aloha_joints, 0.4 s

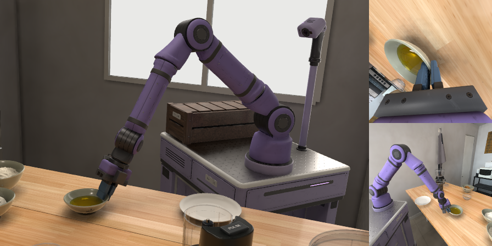R joints 99 45 13 106 -53 4 -52, 255 -754 949, 9 -46 -88, -18 87 -47, 7. Camera 1406 -1115 1513, -85 47 -25, 47 88 6
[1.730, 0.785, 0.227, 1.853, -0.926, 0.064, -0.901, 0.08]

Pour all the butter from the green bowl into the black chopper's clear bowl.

[1.734, 0.780, 0.229, 1.860, -0.926, 0.062, -0.901, 0.00]
